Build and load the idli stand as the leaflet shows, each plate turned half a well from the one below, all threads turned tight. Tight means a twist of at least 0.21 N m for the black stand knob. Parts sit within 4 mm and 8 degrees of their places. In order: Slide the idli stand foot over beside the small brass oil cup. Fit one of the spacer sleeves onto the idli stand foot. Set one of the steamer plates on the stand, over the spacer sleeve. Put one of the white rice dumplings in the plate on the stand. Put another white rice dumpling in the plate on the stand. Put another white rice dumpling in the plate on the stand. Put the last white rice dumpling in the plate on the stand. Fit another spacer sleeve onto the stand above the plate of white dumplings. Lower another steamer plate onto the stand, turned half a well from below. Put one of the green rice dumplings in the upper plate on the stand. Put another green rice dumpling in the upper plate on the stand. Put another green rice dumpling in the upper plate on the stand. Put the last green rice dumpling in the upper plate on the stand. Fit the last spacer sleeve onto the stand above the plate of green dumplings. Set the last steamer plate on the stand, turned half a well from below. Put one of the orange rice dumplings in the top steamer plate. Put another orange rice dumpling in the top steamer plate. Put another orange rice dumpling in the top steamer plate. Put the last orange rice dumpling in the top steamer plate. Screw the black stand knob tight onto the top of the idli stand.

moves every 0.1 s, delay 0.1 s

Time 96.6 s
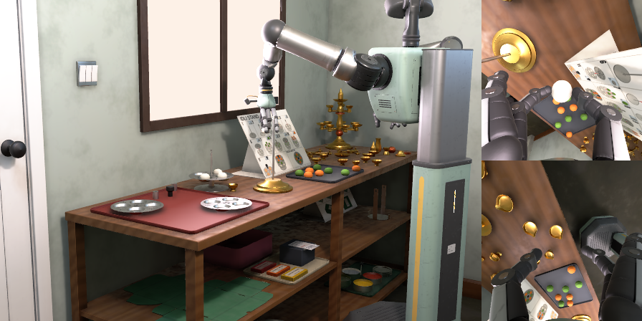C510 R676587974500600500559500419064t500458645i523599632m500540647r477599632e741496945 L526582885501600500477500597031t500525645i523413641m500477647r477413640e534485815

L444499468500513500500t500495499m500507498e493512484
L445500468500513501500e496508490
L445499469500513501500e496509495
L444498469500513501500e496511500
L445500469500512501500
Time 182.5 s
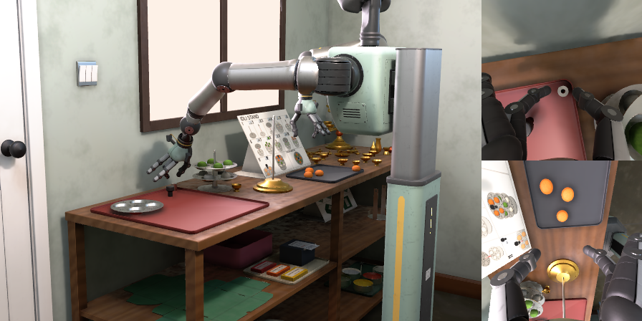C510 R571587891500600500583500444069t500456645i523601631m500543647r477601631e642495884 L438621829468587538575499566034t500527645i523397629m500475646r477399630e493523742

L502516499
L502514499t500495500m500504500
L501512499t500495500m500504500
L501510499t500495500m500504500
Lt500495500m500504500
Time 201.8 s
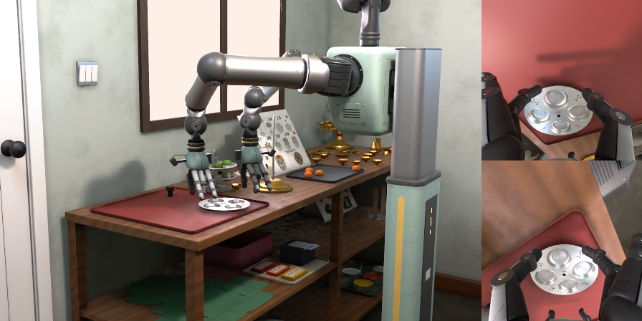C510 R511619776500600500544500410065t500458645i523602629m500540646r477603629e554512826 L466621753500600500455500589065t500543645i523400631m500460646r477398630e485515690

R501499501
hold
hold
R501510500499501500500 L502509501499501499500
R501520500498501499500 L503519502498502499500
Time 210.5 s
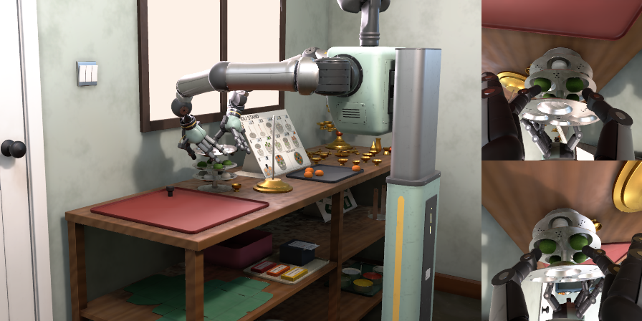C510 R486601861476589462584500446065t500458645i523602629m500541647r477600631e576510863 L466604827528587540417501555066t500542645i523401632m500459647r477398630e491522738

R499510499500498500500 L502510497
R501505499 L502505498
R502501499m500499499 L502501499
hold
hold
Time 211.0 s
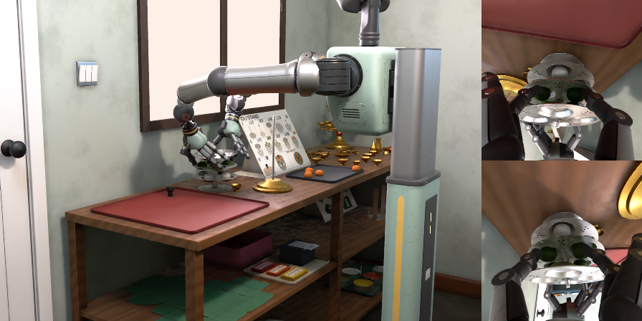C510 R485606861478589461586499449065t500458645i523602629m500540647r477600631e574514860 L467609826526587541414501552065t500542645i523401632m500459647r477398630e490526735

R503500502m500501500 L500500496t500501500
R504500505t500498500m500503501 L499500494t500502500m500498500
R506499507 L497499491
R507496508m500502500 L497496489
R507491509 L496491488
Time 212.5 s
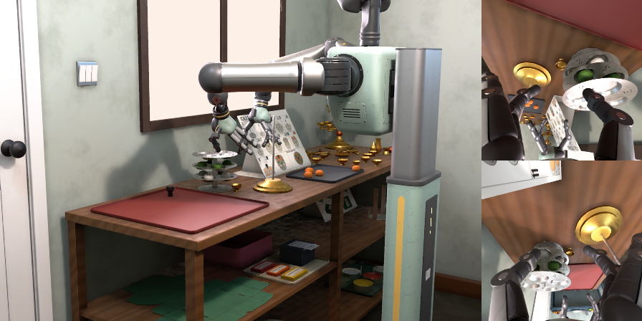C510 R524593877485596478584500446069t500456645i523602629m500543646r477600631e608498880 L498595815514591539406500534069t500544645i523401632m500458647r477398630e484523714

R557491516508501494500e538497511 L559521510495490501500
R556491515508501494500 L556524513496491500500
R556491515508501494500 L556525513496491500500
R555491514507501495500 L555525513495490501500
R553491514507501495500 L555526513495490501500
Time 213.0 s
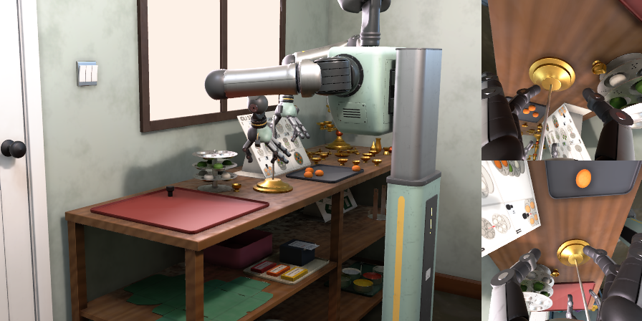C510 R551590885494599491583500445069t500456645i523602629m500543646r477600631e627496884 L526605821507594534402500518069t500544645i523401632m500458647r477398630e489529731

R544493512506501495500 L554525513496490501500e528509552
R531495508505501496500e517495498 L552524512496491500500e531502549
R516497503e507494498 L542519510497492500500e528496542
R505498499 L530514506498494500500e524500530
L517507503499497500500e515502517
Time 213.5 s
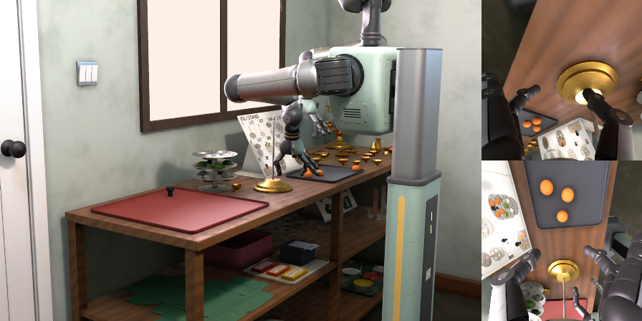C510 R572587892500600500582500443069t500456645i523602629m500543646r477600631e642495884 L553618828500596527400500501069t500544645i523401632m500458647r477398630e503532758

L506502500e504500505
hold
hold
hold
hold
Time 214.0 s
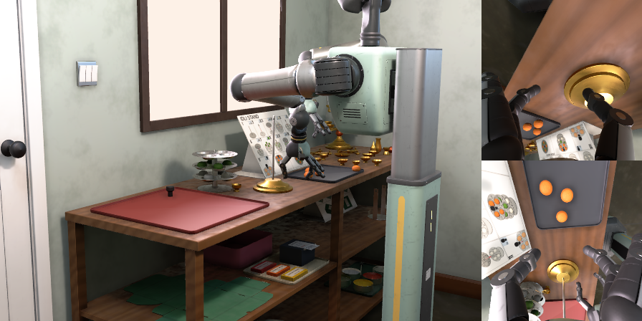C510 R572587891500600500582500443069t500456645i523602629m500543646r477600631e642495884 L557620829499596526400500498069t500544645i523401632m500458647r477398630e507532762

hold
R500498499 L499500499
hold
hold
hold
B500498499
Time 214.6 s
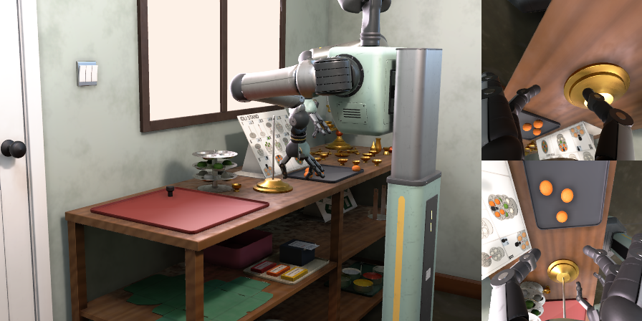C510 R572587891500600500582500443069t500456645i523602629m500543646r477600631e642495884 L557621829499596526400500498069t500544645i523401632m500458647r477398630e507532762

B501493497
B502484493
B504474488
R502501502 B505465484
B506457480
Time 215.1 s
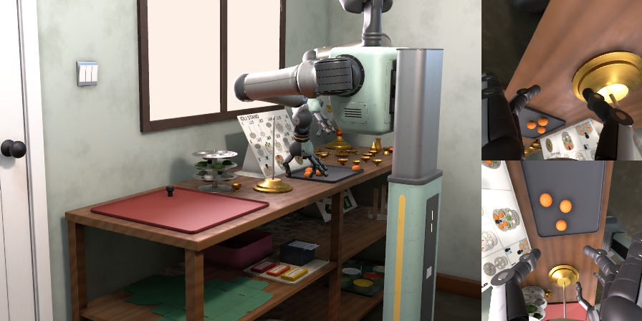C510 R579586899501600500581500441069t500456645i523602629m500543646r477600631e647495889 L563620837500596527400500501069t500544645i523401632m500458647r477398630e510532770

B506451477
B506446475
B507442474
B507440472
B507438471
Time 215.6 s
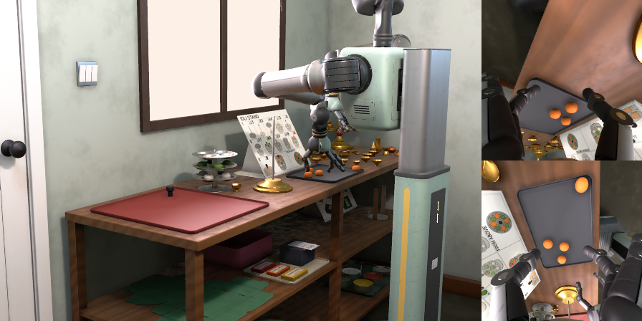C510 R607587928500600500575500434069t500456645i523602629m500543646r477600631e673495910 L586621868502596526400500510069t500544645i523401632m500458647r477398630e526532803

B507438472
B508440473
B507443473
B506448475
B506454479
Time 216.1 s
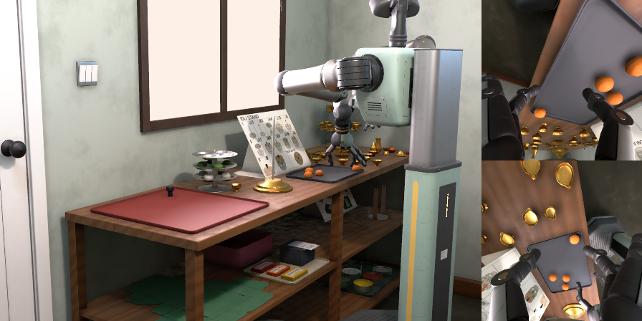C510 R643587957500600500568500427069t500456645i523602629m500543646r477600631e706495933 L615621899505597526402500520069t500544645i523401632m500458647r477398630e548532841

L499498497 B505461482
B504469485
B503477489
B502486494
hold
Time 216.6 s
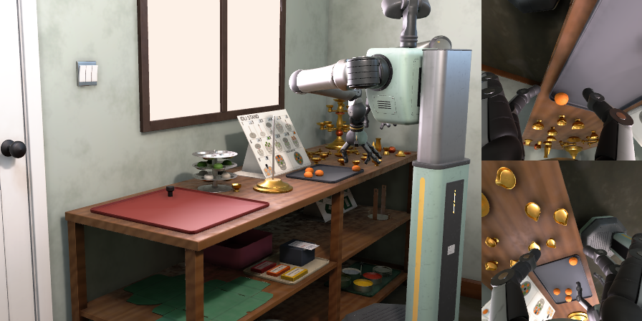C510 R663587971500600500564500423069t500456645i523602629m500543646r477600631e727495944 L632621915506597525403500526069t500544645i523401632m500458647r477398630e564532863

hold
L499499500 B500500500
L500500511499498500500t500496500m500504500
L502501524498495501500t500495500m500507500
L502502536497493501500m500510500
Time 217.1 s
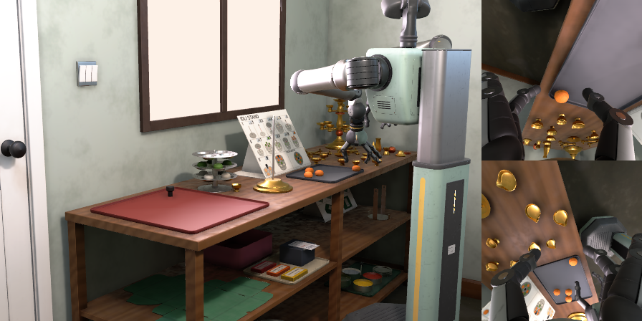C510 R664587971500600500564500423069t500456645i523602629m500543646r477600631e729495945 L632621919506597525403500524066t500542645i523401632m500459647r477398630e566532865

L500504539497492500500t500495500m500505500
L499508530498494500500t500495500m500505500
L499511517t500495500
L499508507t500498500i500496497m500504499
L499502501t500492499i500498498m500514497r500503502
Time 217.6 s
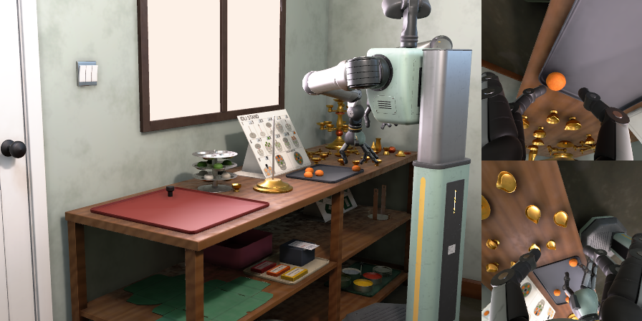C510 R664587971500600500563500423069t500456645i523602629m500543646r477600631e729495945 L632625934503598521401500515051t500536645i523401632m500468647r477398630e579533871

Lt500498500i500497497m500499500r500499500
Lm500497501
hold
hold
hold
L507498498m500499500
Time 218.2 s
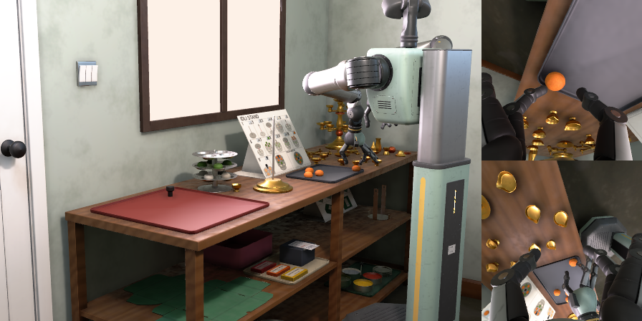C510 R664587971500600500563500423069t500456645i523602629m500543646r477600631e729495945 L632625934503598521401500515047t500533645i523398629m500469647r477398629e579534871

L512497498
L510497498
hold
hold
hold
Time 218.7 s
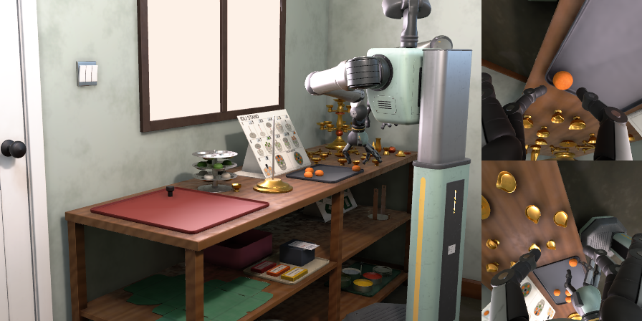C510 R664587971500600500563500423069t500456645i523602629m500543646r477600631e729495945 L636625934503598521401500515048t500533645i523398629m500468647r477398629e581534872

hold
hold
L500507498
L499513498
L496511499
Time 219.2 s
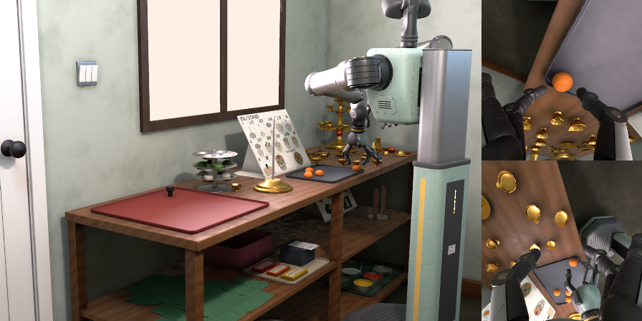C510 R664587971500600500563500423069t500456645i523602629m500543646r477600631e729495945 L635628934503598521401500515048t500533645i523398629m500468647r477398629e581535872

L493505500
L492503499500499500500
L494503499
L496501499
hold
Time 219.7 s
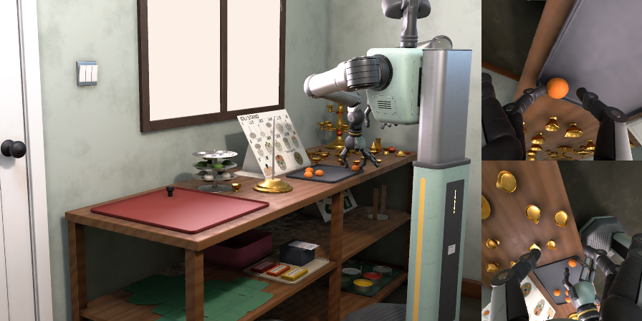C510 R664587971500600500563500423069t500456645i523602629m500543646r477600631e729495945 L633630934503598521401500514048t500533645i523398629m500468647r477398629e580536871

hold
hold
L500501499t500497500m500504500
L500503499t500495500m500505500
L500503498m500505500
Lt500495500m500505500
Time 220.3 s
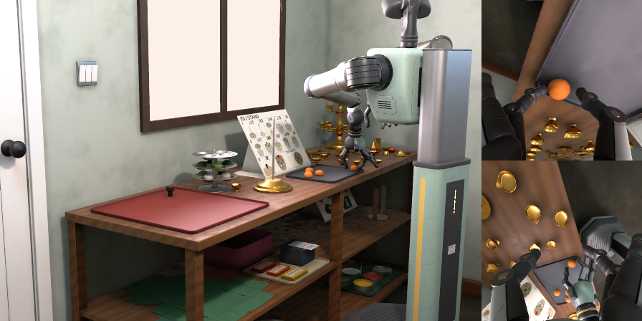C510 R664587971500600500563500423069t500456645i523602629m500543646r477600631e729495945 L632631935503598521401500514044t500532645i523398629m500470647r477398629e580537871

Lt500495500m500505500
Lt500495500m500505500
Lt500499500m500502500
Lt500497499i500503503m500507498r500503502
Lt500496499i500506505r500506505
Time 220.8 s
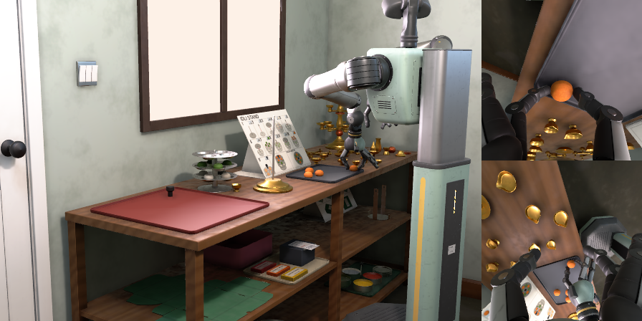C510 R664587971500600500563500423069t500456645i523602629m500543646r477600631e729495945 L632631934503598521401500514035t500527645i523398629m500475647r477398629e580537871

Lt500495499i500506505m500508498r500506505
L500498499i500506505r500505504
L500494498i500506505r500506504
L496483496i500506504r500506504
L489473492500501500500i500502502r500505504
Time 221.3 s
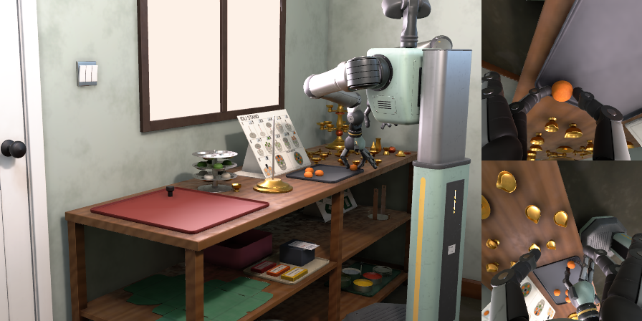C510 R664587971500600500563500423069t500456645i523602629m500543646r477600631e729495945 L632630934503598521401500514032t500526645i523406636m500477646r477406636e580537871

L474471484
L459475475500502500500i500502501r500505503e457482480
L450479470500502500500i500501501r500504502
L448482468500502500500
L449483468500502500500i500501501
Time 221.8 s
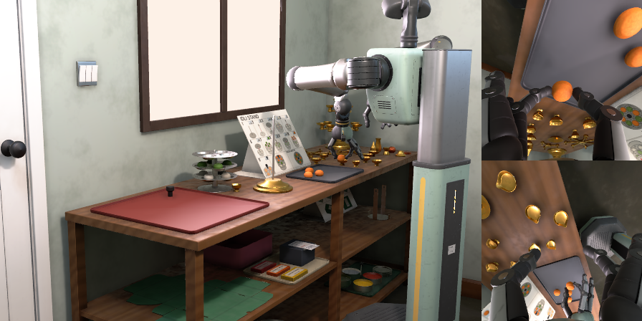C510 R664587971500600500564500423069t500456645i523602629m500543646r477600631e729495945 L614617923503598521401500517032t500526645i523408638m500477646r477413640e562528863

L449483469499502500500i500499499
L449482469499503500500t500495499
L450482469e466485457
L449483468500502500500
L450483469500502500500
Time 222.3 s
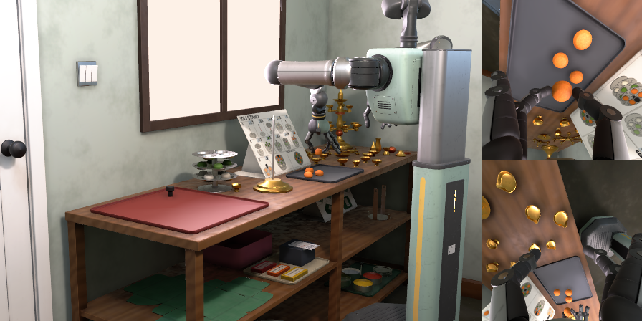C510 R664587971500600500563500423069t500456645i523602629m500543646r477600631e729495945 L586608907504598521402500521031t500525645i523410640m500477646r477413640e539522840

L449483469500502500500
L449483469500502500500
L450483469499502500500
L449482469499502501500e490482455
L448482469500502501500e494478456
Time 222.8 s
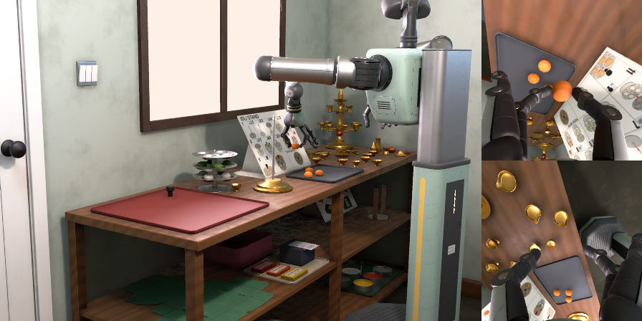C510 R664587971500600500563500423069t500456645i523602629m500543646r477600631e729495945 L558599890505598520403500525031t500525645i523411640m500477646r477413640e527517812

L450483470500502500500e496486458
L448484470500502500500e498494461
L448487471500503500500e501491468
L445489473e502490474
L445492476500502500500e502493482
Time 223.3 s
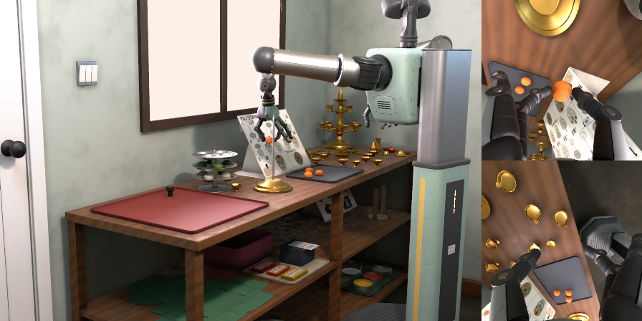C510 R664587971500600500563500423069t500456645i523602629m500543646r477600631e729495945 L527590873507598520404500529030t500525645i523411640m500477646r477413640e525508786

L444495478500502501500
L443498479500502501500
L443499479500502501500
L444499477500502501500
L447499470500502501500
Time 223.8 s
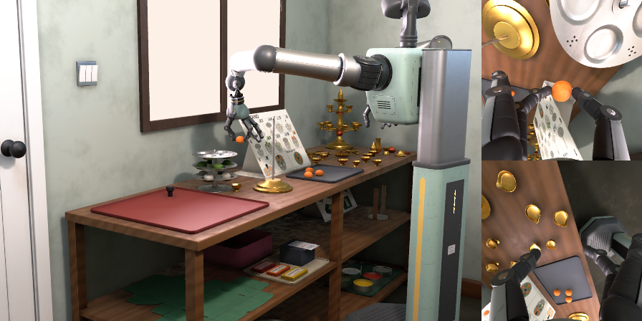C510 R664587971500600500563500423069t500456645i523602629m500543646r477600631e729495945 L499589863507598520406500533030t500525645i523411640m500477646r477413640e525508783

L454499464500502501500
L462499454500502501500
L471499447500502501500e502498485
L478502445500502501500
L484506451500502501500
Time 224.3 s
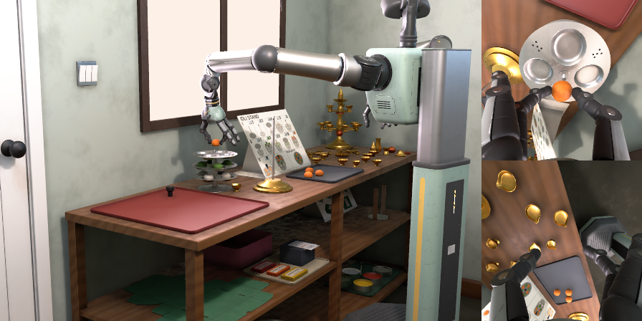C510 R664587971500600500563500423069t500456645i523602629m500543646r477600631e729495945 L477589840508598520407500537030t500525645i523411640m500477646r477413640e526508778

L491515468
L498519488
L501514498
hold
hold
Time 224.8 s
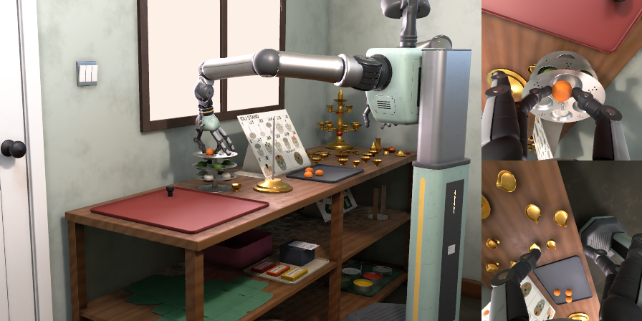C510 R664587971501600500563500423069t500456645i523602629m500543646r477600631e729495945 L474597828508598519408500538030t500525645i523411640m500477646r477413640e527511772

hold
hold
hold
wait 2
L502499500
hold
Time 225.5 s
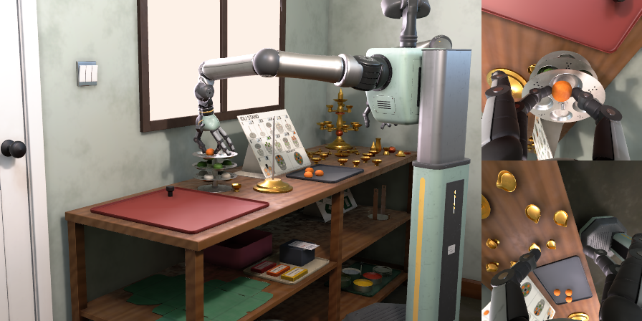C510 R664587971500600500563500423069t500456645i523602629m500543646r477600631e729495945 L474596828508598519407500538030t500525645i523411640m500477646r477413640e527511772

L502499500
hold
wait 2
L498500503
L495502505
L497502504
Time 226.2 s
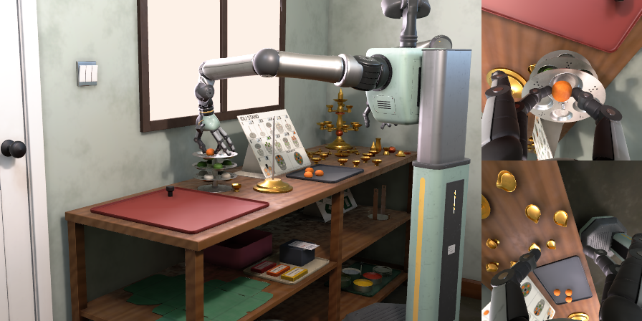C510 R664587971500600500563500423069t500456645i523602629m500543646r477600631e729495945 L473597830508598520407500538030t500525645i523411640m500477646r477413640e526512774

hold
hold
hold
hold
L500500499i500497498m500504499
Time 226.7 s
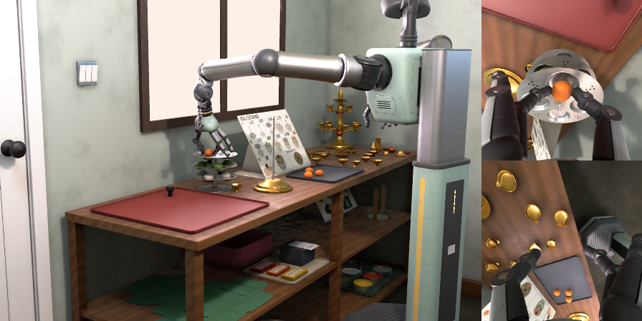C510 R664587971500600500563500423069t500456645i523602629m500543646r477600631e729495945 L472597830508598519407500538030t500525645i523411640m500477646r477413640e526512774

L500501498t500499500i500499499m500501500
Lt500501500i500499500m500499500
L501499499i500501501
Lt500501500m500499500
Lt500501500
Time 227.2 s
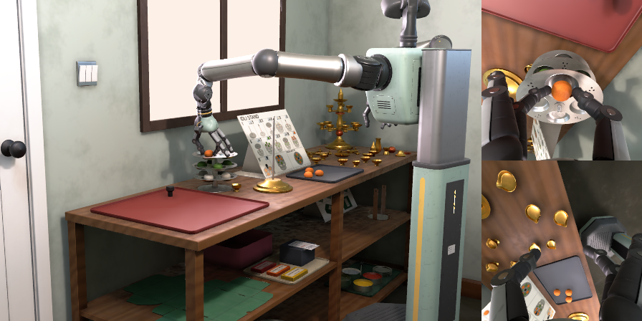C510 R664587971500600500563500423069t500456645i523602629m500543646r477600631e729495945 L472598830508598519407500538033t500526645i523410639m500476647r477413640e526512774

Lt500504500i500495497m500496500r500494496
Lt500507500i500492494m500493500r500490494
L501497499t500507500i500494495m500493500r500490493
L502493500i500496497r500491493
L503483506500499500500i500496497r500494495
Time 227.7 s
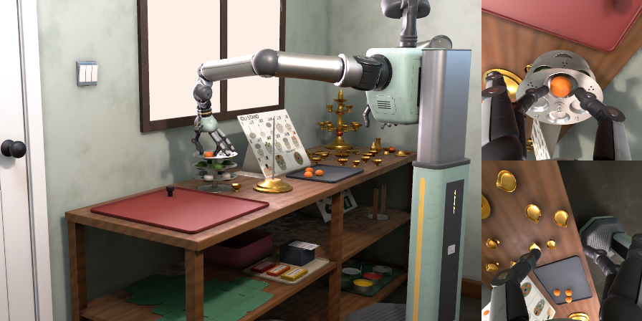C510 R664587971500600500563500423069t500456645i523602629m500543646r477600631e729495945 L472597830508598519407500538045t500532645i523407637m500469647r477404634e526511774

L505475514500498500500r500495496
L511477533500495500500i500496496
L517485551500491500500i500496496e497491527
L520490559499490500500r500499499e498488533
L520491559500490500500i500497497e499488536
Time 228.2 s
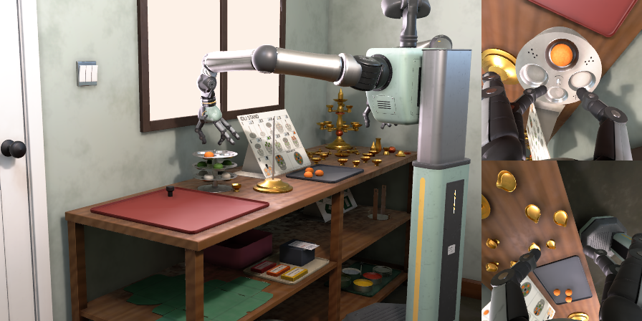C510 R664587971500600500563500423069t500456645i523602629m500543646r477600631e729495945 L476589843506598520405500530048t500534645i523404635m500468647r477398630e526508780

L522493557500489500500
L526495554500489500500i500496497
L534501551501489499500
L541507545501490499500
L548514535500490500500i500496496
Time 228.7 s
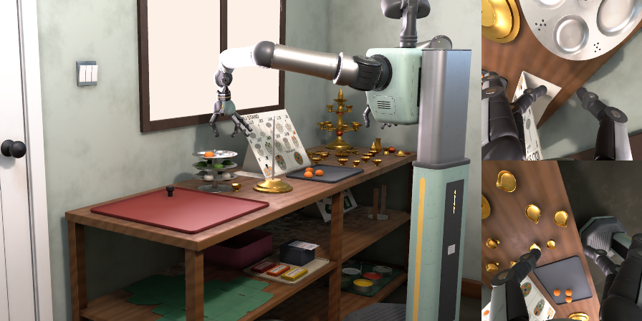C510 R664587971500600500563500423069t500456645i523602629m500543646r477600631e729495945 L489586874502598520401500511048t500534645i523403634m500468647r477398629e526505797

L553517528500489500500i500496496
L555520525500489500500e500509513
L554520523500489500500i500497498e502506520
L554521523500490499500
L553521522500490499500i500496496
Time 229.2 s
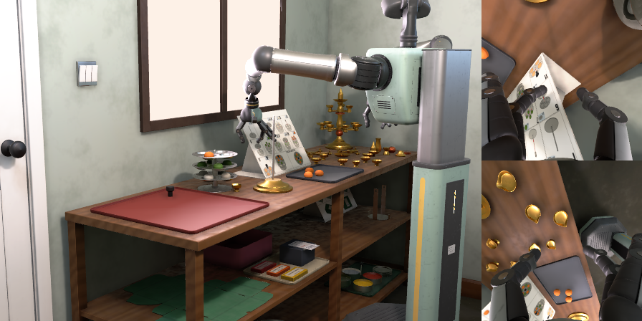C510 R664587971500600500563500423069t500456645i523602629m500543646r477600631e729495945 L517596891498598520400500491048t500534645i523401632m500468647r477397629e526509805

L555521523500489500500i500498498
L554520523500489500500
L554520523501490499500
L554520522501490500500e516513542
L554520522500489500500e521512546
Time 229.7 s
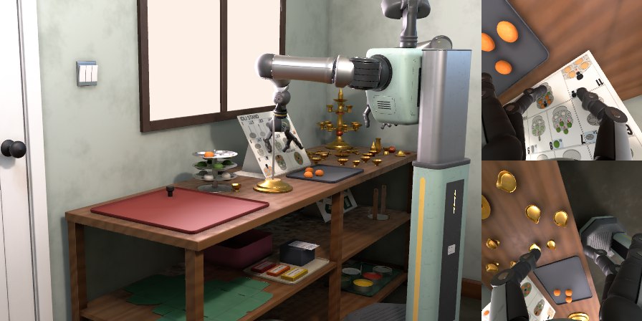C510 R664587971500600500563500423069t500456645i523602629m500543646r477600631e729495945 L546608904494598520404500472048t500534645i523398629m500468647r477397629e530516822

L554520523500489500500e524513546
L552521522500490500500
L550521521500490499500
L537521514500493499500
L522519508501496500500
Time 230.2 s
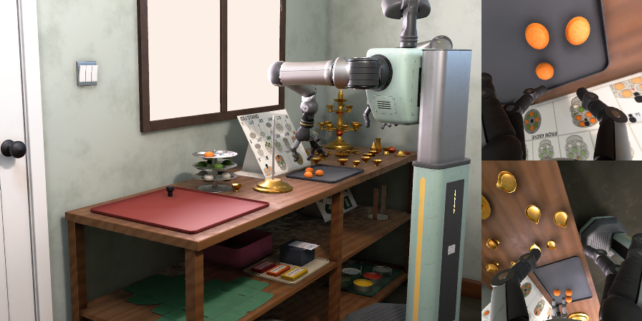C510 R664587972500600500563500423069t500456645i523602629m500543646r477600631e729495945 L574619917491598518412500453048t500534645i523398629m500468647r477397629e543524846

L509512502
hold
hold
hold
hold
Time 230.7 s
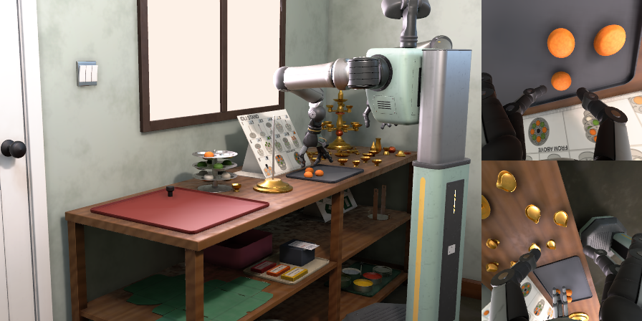C510 R664587971500600500564500423069t500456645i523602629m500543646r477600631e729495945 L580625919490598518413500450048t500534645i523398629m500468647r477397629e548528850

L500499499
hold
L499499498
hold
L499499498
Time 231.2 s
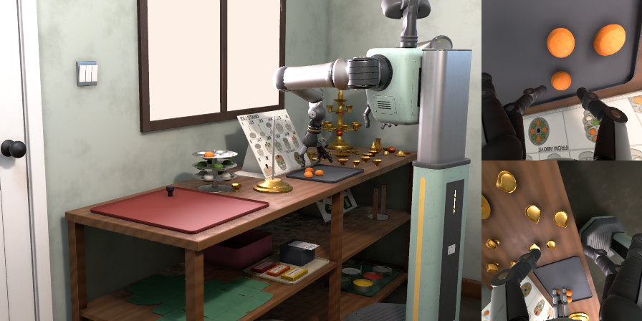C510 R664587971500600500563500423069t500456645i523602629m500543646r477600631e729495945 L580625919490598518413500450048t500534645i523398629m500468647r477397629e548528850

hold
hold
L501510500t500498500m500502500
L502519500t500495500m500505500
L501516500m500505500
L500508500t500495500m500505500
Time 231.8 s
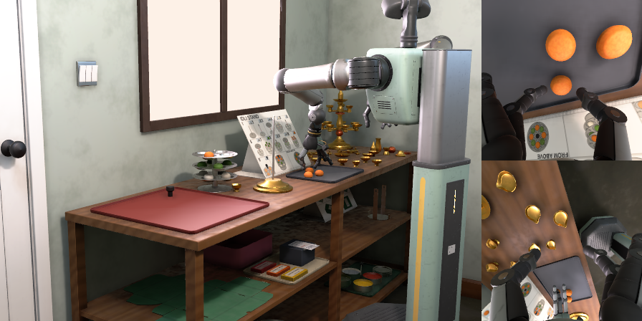C510 R664587971500600500563500423069t500456645i523602629m500543646r477600631e729495945 L580629919490598518413500450045t500532645i523398629m500470647r477397629e548531851

L500503499t500495500m500505500
Lt500494500m500505500
L500499498t500499500m500501500
Lt500497499i500502501m500506498r500502502
Lt500496499i500506505m500507498r500505505
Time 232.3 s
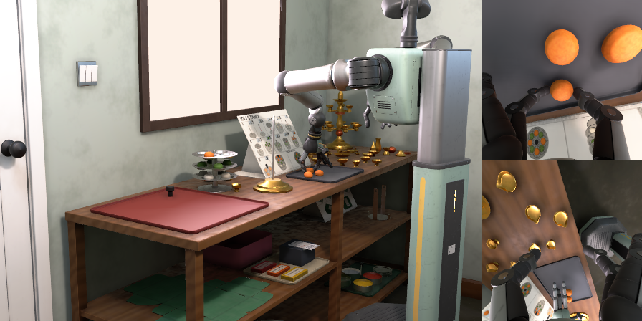C510 R664587971500600500563500423069t500456645i523602629m500543646r477600631e729495945 L580632919490598518413500450036t500527645i523398629m500474647r477397629e549532851

Lt500495499i500506505m500508498r500506505
L500498499i500506504r500506505
L499494498i500506505r500506504
L496482496500499500500i500506504r500506504
L491471491500497500500i500505504r500506504e491481493
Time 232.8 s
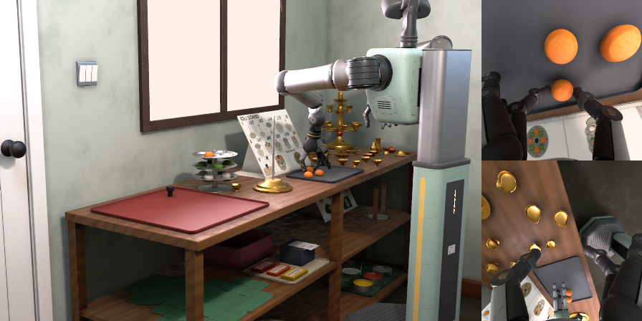C510 R664587971500600500563500423069t500456645i523602629m500543646r477600631e729495945 L580630919490598518413500450033t500527645i523406636m500476646r477406636e548532851

L477469481500492500500i500505503r500506504
L463473470500488500500t500495499i500504503r500505503e476475472
Re498500501 L456476463500485500500e475473466
L454477462500484500500e476478462
L455478463499485500500e479481461
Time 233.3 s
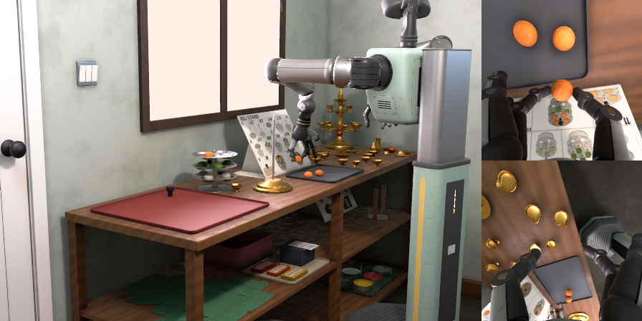C510 R664587971500600500564500423069t500456645i523602629m500543646r477600631e729495945 L563615906486598516425500434032t500526645i523412640m500477646r477413640e538520839

L454477463499485500500i500499499e483478462
L454478463499484500500e485479460
L454478462500484500500e488480459
L455479463500485500500i500501500e492479461
L453477463500485500500e494483461
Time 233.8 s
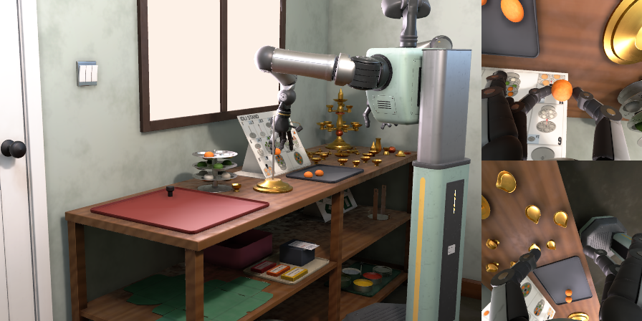C510 R664587971500600500563500423069t500456645i523602629m500543646r477600631e729495945 L536603884482598511449501414031t500525645i523412640m500477646r477413640e528506811

L454478463500485500500e495490461
L454478463499484500500e498487465
L452480465499484500500e500488470
L451482468500485501500e500495474
L447487470500485501500e500499481
